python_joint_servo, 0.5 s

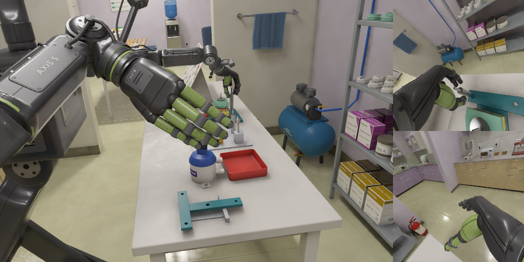R joints 92 80 -60 142 54 -106 141, 418 -344 328, 73 18 -66, 24 -97 0, 96, tips 15 -12 123, 21 106 124, 4 106 125, -13 107 122, -28 104 102. L joints 77 50 -74 57 51 -61 49, 654 489 94, 5 3 -100, -82 -57 -5, 32, tips 15 -23 124, 24 -70 125, 6 -70 125, -10 -41 65, -21 -39 59. Torso joints 436. Base. Camera 355 -784 497, 9 91 -41, 99 -13 -6
right.servo_j([1.601, 1.388, -1.056, 2.484, 0.949, -1.849, 2.454])
right.gripper.move(0.096)
right.move_thumb(0.015, -0.012, 0.123)
right.move_index(0.021, 0.106, 0.124)
right.move_middle(0.004, 0.106, 0.125)
right.move_ring(-0.013, 0.107, 0.122)
right.move_little(-0.028, 0.104, 0.102)
left.servo_j([1.339, 0.866, -1.297, 0.994, 0.892, -1.058, 0.851])
left.gripper.move(0.032)
left.move_thumb(0.015, -0.023, 0.124)
left.move_index(0.024, -0.070, 0.125)
left.move_middle(0.006, -0.070, 0.125)
left.move_ring(-0.010, -0.041, 0.065)
left.move_little(-0.021, -0.039, 0.059)
torso.move(0.436)
base.move(0.000, 0.000, 0.000)

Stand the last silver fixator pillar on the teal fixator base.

left.servo_j([1.373, 0.998, -1.262, 1.444, 0.639, -1.197, 1.190])
left.gripper.move(0.034)
left.move_thumb(0.015, -0.022, 0.124)
left.move_index(0.024, -0.071, 0.125)
left.move_middle(0.006, -0.071, 0.125)
left.move_ring(-0.010, -0.040, 0.065)
left.move_little(-0.022, -0.039, 0.059)
